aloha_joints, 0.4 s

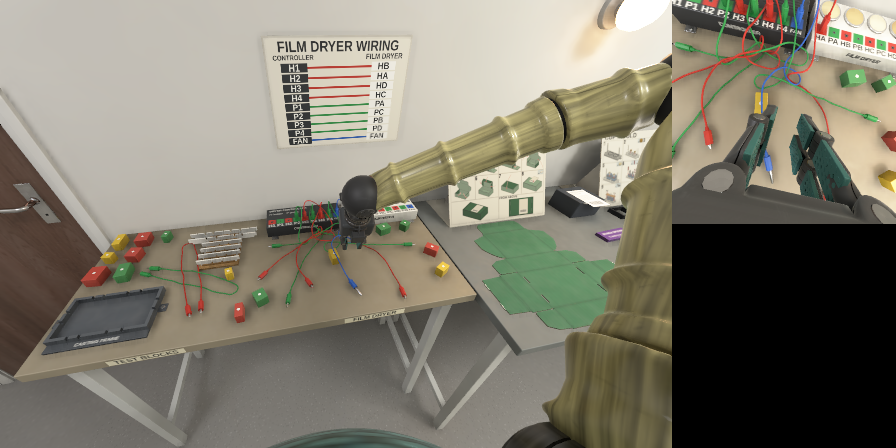R joints 138 46 39 132 76 59 94, 646 -228 127, 44 -9 -90, -21 -98 0, 29. Torso joints 599. Base. Head -17 38. Camera 133 -26 610, 75 -23 -61, -29 -96 0
[2.406, 0.811, 0.674, 2.300, 1.334, 1.035, 1.637, 0.26, 0.599, 0.000, 0.000, 0.000, -0.294, 0.662]

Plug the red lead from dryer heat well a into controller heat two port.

[2.445, 0.939, 0.625, 2.238, 1.716, 1.102, 1.229, 0.26, 0.599, 0.000, 0.000, 0.000, -0.294, 0.662]
